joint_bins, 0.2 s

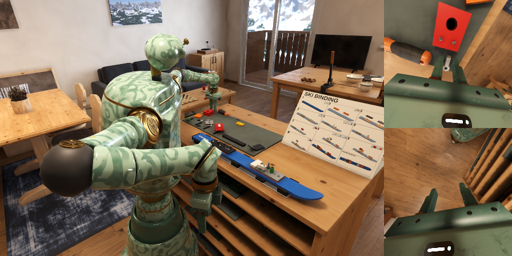R joints 32 108 -32 143 119 -86 79, 282 -371 129, 0 0 -100, 17 98 0, 54. L joints 111 99 -119 64 122 -88 44, 269 735 34, 0 0 -100, -80 60 0, 22. Torso joints 298. Base. Camera 321 -848 653, -12 89 -44, 99 11 -4

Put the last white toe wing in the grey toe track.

128 128 128 128 128 128 128 125 125 125 122 126 130 137 123 50 128 128 128 128
